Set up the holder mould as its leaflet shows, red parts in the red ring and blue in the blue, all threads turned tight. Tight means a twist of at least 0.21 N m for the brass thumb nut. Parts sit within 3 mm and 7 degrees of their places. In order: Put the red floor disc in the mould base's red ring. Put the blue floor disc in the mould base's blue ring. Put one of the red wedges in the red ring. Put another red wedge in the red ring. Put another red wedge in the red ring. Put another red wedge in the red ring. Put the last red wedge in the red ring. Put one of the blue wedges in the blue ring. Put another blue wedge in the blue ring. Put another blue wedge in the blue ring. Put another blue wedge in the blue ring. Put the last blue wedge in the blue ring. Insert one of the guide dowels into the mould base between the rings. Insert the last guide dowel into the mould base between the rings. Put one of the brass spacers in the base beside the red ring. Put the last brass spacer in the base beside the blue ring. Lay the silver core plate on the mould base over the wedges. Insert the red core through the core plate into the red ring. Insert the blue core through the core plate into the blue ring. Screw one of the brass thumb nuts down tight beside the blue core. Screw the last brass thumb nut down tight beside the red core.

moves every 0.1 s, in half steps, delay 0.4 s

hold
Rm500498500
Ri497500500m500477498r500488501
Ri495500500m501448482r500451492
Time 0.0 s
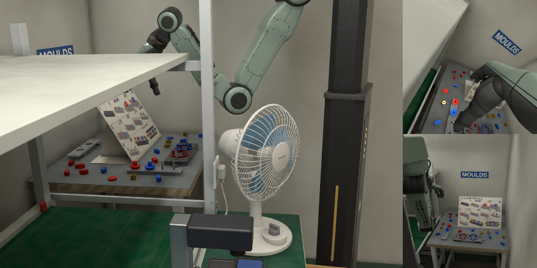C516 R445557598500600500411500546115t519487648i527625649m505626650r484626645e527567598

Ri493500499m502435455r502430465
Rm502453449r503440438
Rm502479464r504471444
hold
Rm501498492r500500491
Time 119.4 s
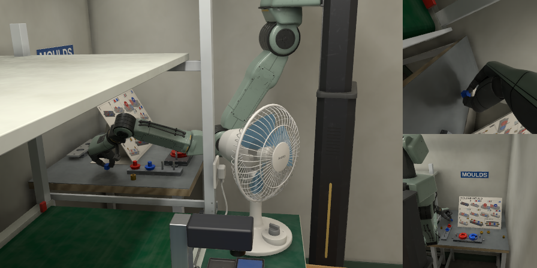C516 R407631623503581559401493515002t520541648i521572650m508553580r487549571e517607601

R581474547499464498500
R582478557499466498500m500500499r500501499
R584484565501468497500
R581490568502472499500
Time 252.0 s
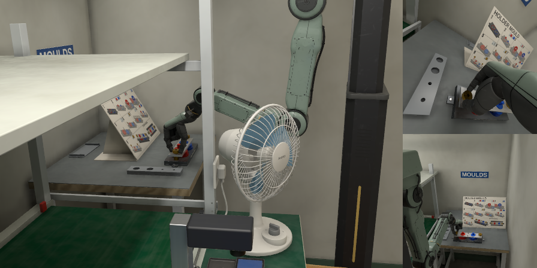C516 R470625641497600502421497561012t518534648i521576650m508554576r487551568e578591603

R499500498499560498500t506508499i501492498
R499500498499552498500
R501500497499536498500
R504500499
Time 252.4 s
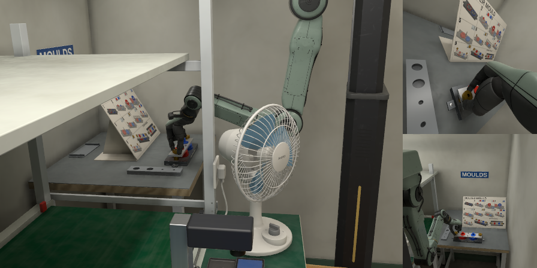C516 R470625641498600503458496591013t516533648i521576650m508554576r487552568e570589603

Rt501506499
hold
hold
R506500498499518498500
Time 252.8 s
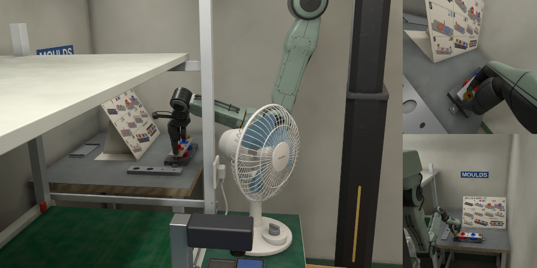C516 R469625641499600503489496599012t521534648i521576650m508554576r487552568e562588603

R506500498499536498500
R504502499499540498500
R501502497499538498500
R499500498499524498500
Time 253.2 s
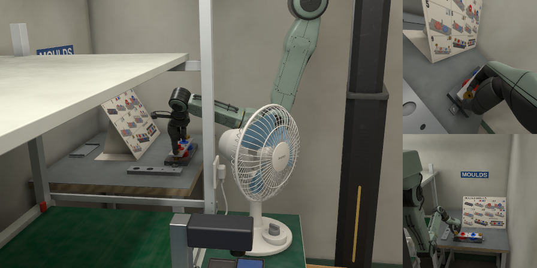C516 R470625641499600503491496600012t521534649i521576650m508554576r487552568e560587603

hold
hold
R502500499500500500500
Rt502505499i500494498
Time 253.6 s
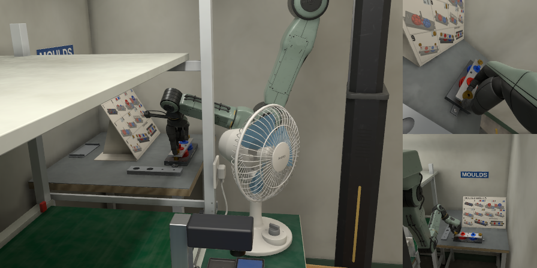C516 R470625641500600504519497598012t519534649i521576650m508554576r487552568e552585603

Rt501502500i500498500
Rt500499500i500501500
hold
Rt500499500i500501500
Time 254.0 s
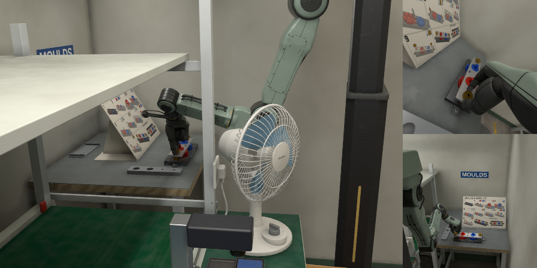C516 R470625641500600503520497598013t519533649i521577651m508554576r487552568e552585603

Rt500499500
Rt500497500i500503500
Rt500494500i499507499m500499503r500498503
Rt501496500i499506499m500500507r500499506
Rt501499500i499503500m500500507r500499506
Rm500500507r500499507
Ri500499500m500500504r500498505
R500500500500498500500r500498505
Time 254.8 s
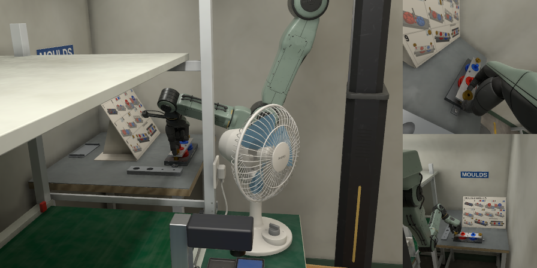C516 R470625641501600503520497598020t519529649i520582650m508554578r487551569e552585603

R500500500500482500500m500500503
R500500500500466500500
R500500500500452500500
R502500499500440500500m500499502
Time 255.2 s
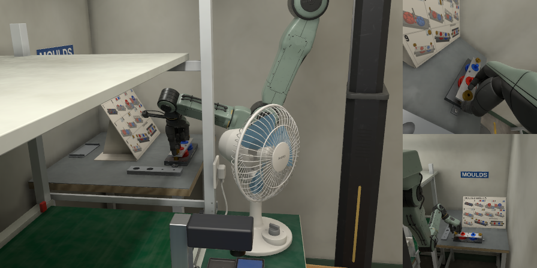C516 R470625641501600503520497598021t519529649i520584650m508553586r487549577e552585603

R503500501501436502500
R501500502501436502500
R500500500501436502500
R500500500501436502500
